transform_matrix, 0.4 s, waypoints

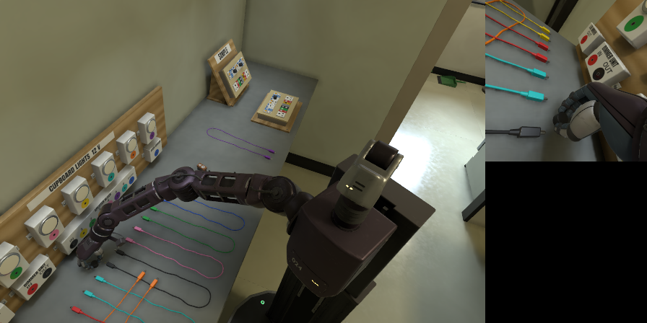R 517 -516 20, -1 0 -100, 100 -1 -1, 15, tips 12 24 104, 20 52 105, 5 52 105, -8 34 52, -17 34 47. Base. Camera 526 119 1026, -51 -50 -70, -76 64 10
matrix: 0.009 1.000 -0.008 0.517 1.000 -0.009 0.005 -0.516 0.005 -0.008 -1.000 0.020; gripper: 0.015; thumb: 0.012 0.024 0.104; index: 0.020 0.052 0.105; middle: 0.005 0.052 0.105; ring: -0.008 0.034 0.052; little: -0.017 0.034 0.047
base: 0.000 0.000 0.000

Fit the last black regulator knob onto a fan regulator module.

matrix: 0.009 1.000 -0.006 0.509 1.000 -0.009 0.005 -0.509 0.005 -0.006 -1.000 0.097; gripper: 0.001; thumb: 0.013 0.036 0.101; index: 0.019 0.046 0.104; middle: 0.005 0.047 0.103; ring: -0.008 0.034 0.050; little: -0.017 0.034 0.045
